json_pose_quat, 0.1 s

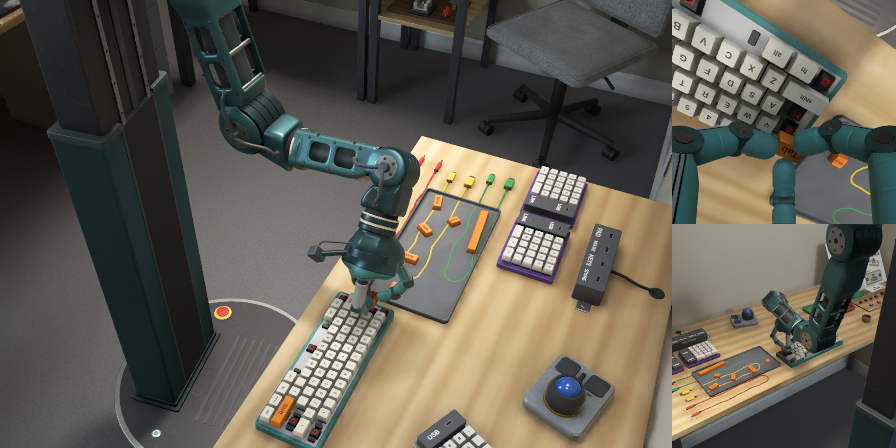R 416 -146 853, 0 0 -100, 14 99 0, 16, tips 0 -15 135, 15 9 137, -15 9 138. Base. Camera 602 -924 1784, -22 69 -69, 95 30 0
{"arm": {"position": [0.416, -0.146, 0.853], "rotation": [0.001, 0.071, 0.997, 0.001], "gripper": 0.016, "thumb": [0.000, -0.015, 0.135], "index": [0.015, 0.009, 0.137], "middle": [-0.015, 0.009, 0.138]}, "base": [0.000, 0.000, 0.000]}

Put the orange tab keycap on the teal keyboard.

{"arm": {"position": [0.416, -0.146, 0.848], "rotation": [0.001, 0.076, 0.997, 0.001], "gripper": 0.001, "index": [0.010, 0.006, 0.135], "middle": [-0.011, 0.006, 0.135]}}
